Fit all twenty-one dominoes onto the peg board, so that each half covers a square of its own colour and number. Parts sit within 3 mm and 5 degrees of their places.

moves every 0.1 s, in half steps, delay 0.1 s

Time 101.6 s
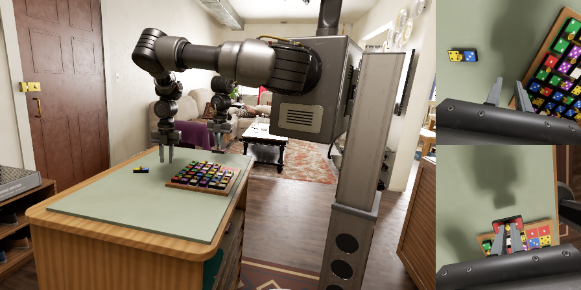C515 R506582536499600501596501471010e544487577 L449587498501600500600499495025e453485445

R553506414 L387506529500476502500
R543510430498496500500 L409512523500480502500
R530514450 L436514517500486502500
R517514471e487508482 L464512512500492502500
R508508487 L485508507
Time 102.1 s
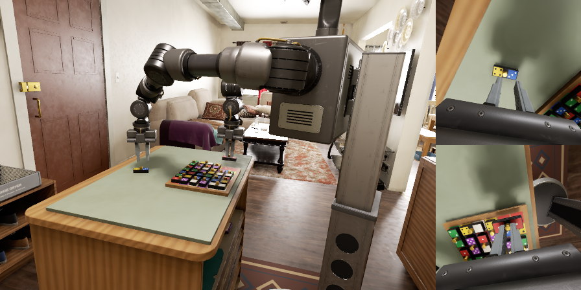C515 R517585518500600500597500474010e538490570 L425590504501600500599499513025e459494457

R503502495 L494504503
hold
hold
R499520496 L500516502
R499540494 L501532504e510538511
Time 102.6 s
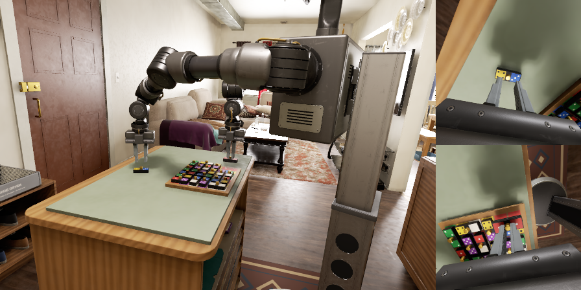C515 R518586517500600500597500474010e537491568 L424591505500600500599500514025e460496459

R499540496 L501534504e511542514
R498526500 L500526502e508530511
R500514500 L500516500
R500510498500500500516 L502508500500500500475
hold
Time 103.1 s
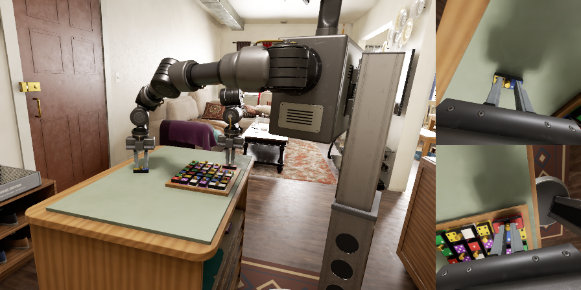C515 R518593516500600500597500474010e536497567 L424597505500600500599500514025e462504462

R500502500
hold
R500498500 L500498500
R500484500 L500480500
R500468502 L502458500500498500500
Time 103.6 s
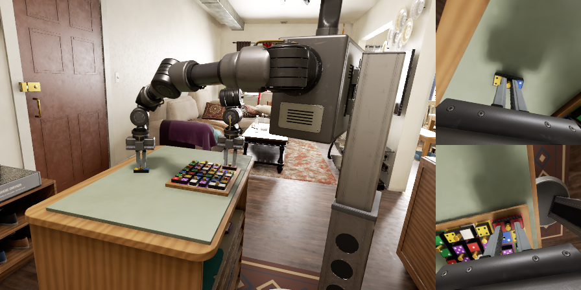C515 R518594516500600500597500474026e536498567 L424597505500600500599500514009e462504462

R501456506 L508442499500492500500
R499452516502500500540 L522442498500482500500
R495462541502500500540 L549452502500460500500
R489474567500500500540 L576466504500434500500
R485478590498500498540 L602482503500414498500
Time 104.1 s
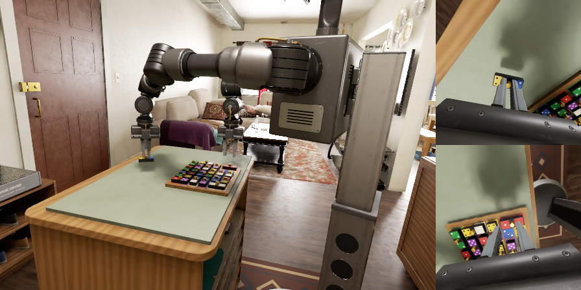C515 R517583522500600501597500474038e538489570 L431584505500600500594500535009e458494456

R483474602500500500540 L616492505500400498500
R483472606500500500540e553466550 L624498504500394498500
R483472606500500500540 L624500504500394498500
R485476592500500500528 L618502503500398498500e507510515
R488480575 L614502505498402498500e515486532
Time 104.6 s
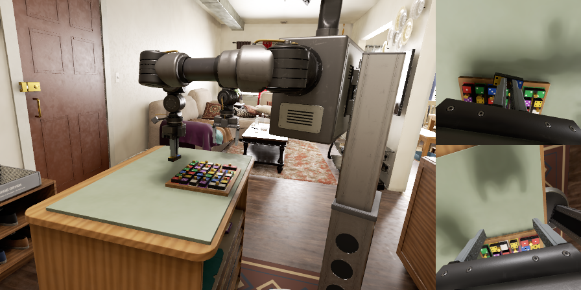C515 R512577549500600500597500474104e552482584 L461582507500600501531499595009e454498448

R491484556 L612502504498404498500e519482539
R494490539 L614502503500404498500e521490543
R496494523 L612500502500404498500e526490546
R497496509e502500502 L612502502500402498500e536484557
R500498502e500504500 L610502502500402498500e542486560
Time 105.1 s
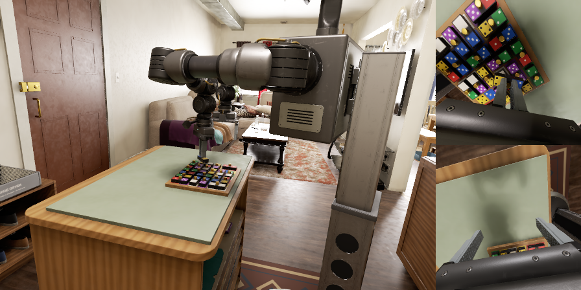C515 R511574560500600500597500474110e558479589 L491583507500600501447499585009e459495458

Re500504500 L604504505500410498500e545482561
L594510505500418498500e553476560
L569512501498438498500e538486544
L542512499500462498500e527504526
R498500498 L520510499500480500500e510510512
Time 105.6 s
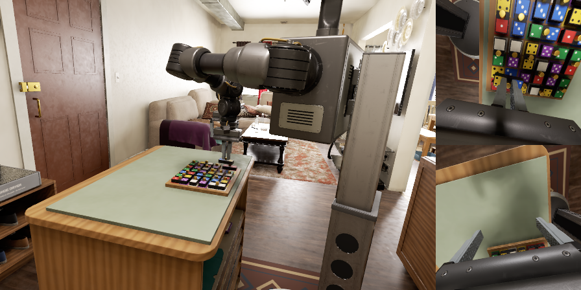C515 R511573561500600500597500474110e558480589 L514585508500600500405500531009e471490473

L506504499
L500498502
hold
L500500500
L500516498
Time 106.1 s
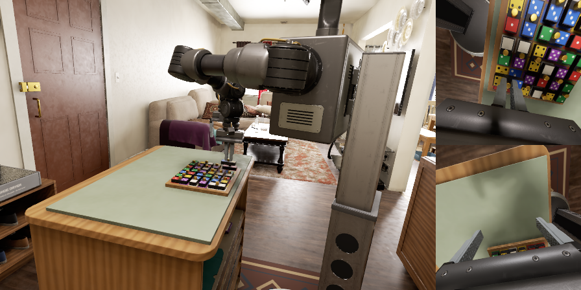C515 R511574561500600500597500474110e558480589 L516586508500600500403500525009e472491475

L499536496
L499538496
L500528498
L502516500
L502512500500500500516
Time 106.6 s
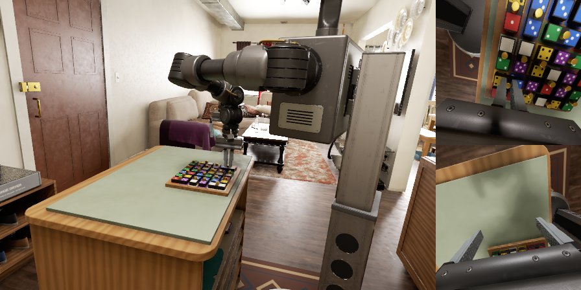C515 R511574561500600500597500474110e558480589 L515593508500600500403500525009e473497475

L500508500
hold
hold
L500498500
L500486498
L500470498
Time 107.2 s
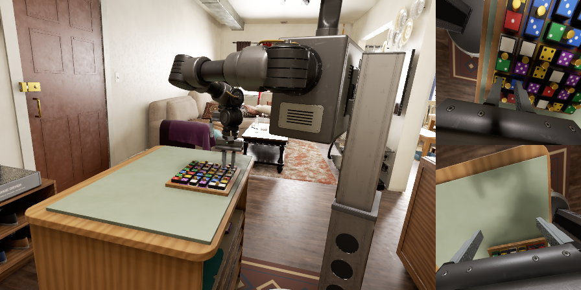C515 R511574561500600500597500474110e558480589 L516594508500600500403500525025e473498475

L497458494
L492454487500500500540
L476464465500500500540
L460478442500498500540e457476448
L444486420500500498540e441476425
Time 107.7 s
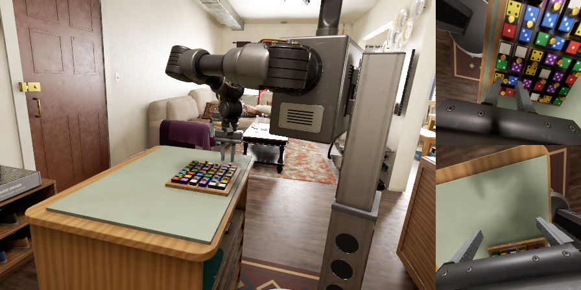C515 R511574561500600500597500474110e558480589 L513585504500600500403500525037e469491471

L433486404500500498540
L428484396500500500540
L430484394500500500530
L430482398
L430484396
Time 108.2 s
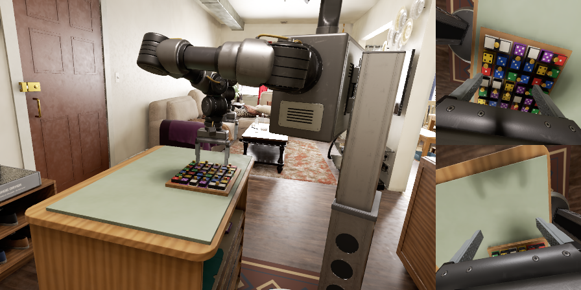C515 R511574560500600500597500474110e558480589 L496581480500600501403500525109e453486446

L428484396e471482361
L428484398e482480357
L430482398
L430482396
L436486407
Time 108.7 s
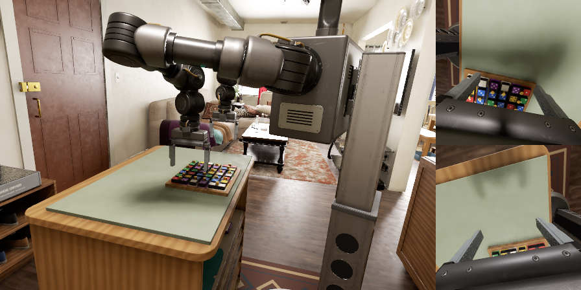C515 R511573561500600500597500474110e558480589 L477576453501600501403500525110e446483407

L446488422
L463490445
L476494465
L488498486
hold
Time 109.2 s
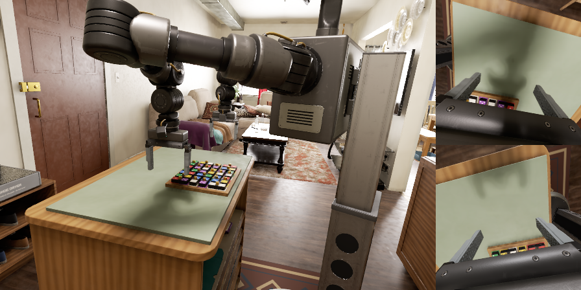C515 R511573560500600500597500474110e558480589 L465574435501600501403500525110e450483380

L500500500
hold
hold
hold
hold
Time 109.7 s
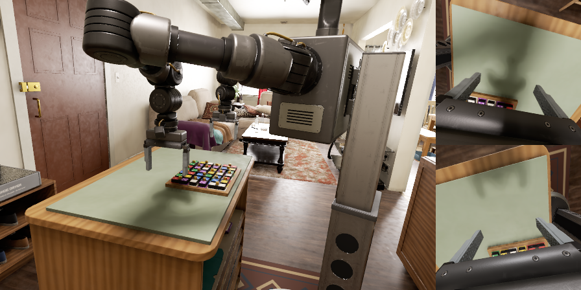C515 R511573560500600500597500474110e558480589 L464574434500600500403500525110e450483380

hold
hold
hold
hold
hold
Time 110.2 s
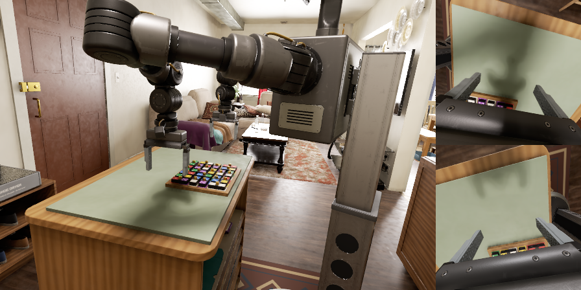C515 R511573560500600500597500474110e558480589 L464574434500600500403500525110e450483380

done
